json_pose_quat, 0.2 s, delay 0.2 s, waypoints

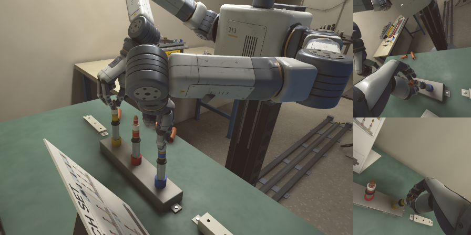R 577 -105 186, 0 1 -100, 99 -14 0, 2, tips 14 39 124, 24 57 125, 5 54 124, -10 43 56, -22 41 51. L 577 126 182, 0 -1 -100, 75 66 -1, 23, tips 15 -28 124, 24 -66 125, 6 -66 125, -10 -40 66, -21 -39 60. Base. Camera 879 488 502, -60 -64 -48, -75 66 7
{"right": {"position": [0.577, -0.105, 0.186], "rotation": [0.003, -0.756, -0.655, -0.001], "gripper": 0.002, "thumb": [0.014, 0.039, 0.124], "index": [0.024, 0.057, 0.125], "middle": [0.005, 0.054, 0.124], "ring": [-0.010, 0.043, 0.056], "little": [-0.022, 0.041, 0.051]}, "left": {"position": [0.577, 0.126, 0.182], "rotation": [0.003, 0.413, 0.911, -0.005], "gripper": 0.023, "thumb": [0.015, -0.028, 0.124], "index": [0.024, -0.066, 0.125], "middle": [0.006, -0.066, 0.125], "ring": [-0.010, -0.040, 0.066], "little": [-0.021, -0.039, 0.060]}, "base": [0.000, 0.000, 0.000]}

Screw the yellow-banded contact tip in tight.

{"right": {"position": [0.579, -0.103, 0.186], "rotation": [-0.001, -0.965, -0.261, 0.000], "gripper": 0.000, "thumb": [0.017, 0.050, 0.120], "index": [0.023, 0.051, 0.123], "middle": [0.006, 0.050, 0.123], "ring": [-0.010, 0.042, 0.056], "little": [-0.021, 0.041, 0.052]}, "left": {"position": [0.578, 0.127, 0.182], "rotation": [0.002, 0.414, 0.910, 0.000], "middle": [0.007, -0.065, 0.125]}, "base": [0.000, -0.001, 0.000]}
